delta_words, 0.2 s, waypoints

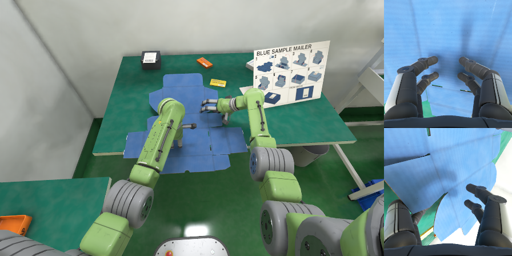R 84 668 610, -65 67 36, -74 -67 -9, 72, tips 18 -44 147, 18 43 147, -18 43 146, -18 -43 146. L -74 698 463, -1 98 20, 6 20 -98, 40, tips 18 28 146, 18 -27 146, -18 -27 146, -18 29 146. Base. Camera 721, 0 80 60, 100 0 0

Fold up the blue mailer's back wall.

R left 32 up 2 near 4 tipaway 0 close 1t500501500i500500500m500500500r500500500 L down 13 tipaway 0 close 10t500494499i500509498m500509498r500491498 B500500500
